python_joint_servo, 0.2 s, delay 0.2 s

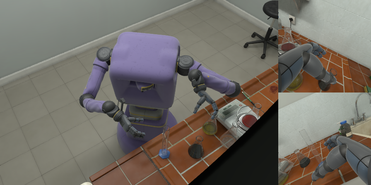R joints 74 14 -44 95 -118 51 -111, 592 76 152, -16 91 -39, 97 22 11, 83, tips 17 -11 104, 26 92 107, 7 92 107. L joints 91 66 -39 135 45 -115 140, 513 376 234, 84 -17 -51, -16 -99 7, 73, tips 17 4 106, 26 -84 107, 7 -84 107. Torso joints 214. Camera 1330 244 1291, -64 -15 -75, -20 98 -3
right.servo_j([1.300, 0.237, -0.776, 1.666, -2.062, 0.883, -1.937])
right.gripper.move(0.083)
right.move_thumb(0.017, -0.011, 0.104)
right.move_index(0.026, 0.092, 0.107)
right.move_middle(0.007, 0.092, 0.107)
left.servo_j([1.589, 1.158, -0.682, 2.355, 0.778, -2.013, 2.444])
left.gripper.move(0.073)
left.move_thumb(0.017, 0.004, 0.106)
left.move_index(0.026, -0.084, 0.107)
left.move_middle(0.007, -0.084, 0.107)
torso.move(0.214)

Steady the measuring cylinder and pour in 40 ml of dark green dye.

right.servo_j([1.473, 0.030, -0.926, 1.206, -1.990, 0.873, -2.139])
left.servo_j([1.690, 1.119, -1.040, 2.249, 0.727, -2.020, 2.494])
left.move_index(0.026, -0.085, 0.107)
